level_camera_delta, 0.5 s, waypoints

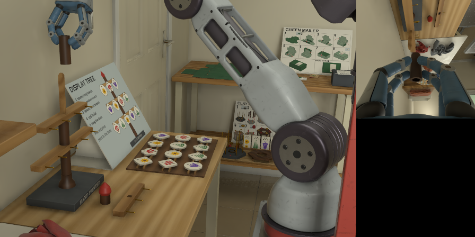R -281 189 1235, -11 88 -46, 96 -2 -27, 10, tips 18 -15 145, 18 11 144, -18 19 146, -18 -19 146. Base. Camera 614, 1 30 95, 100 -2 0

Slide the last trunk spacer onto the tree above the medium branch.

R488501508502500503501t500500500i500500500m500493498r500507498 B500500500
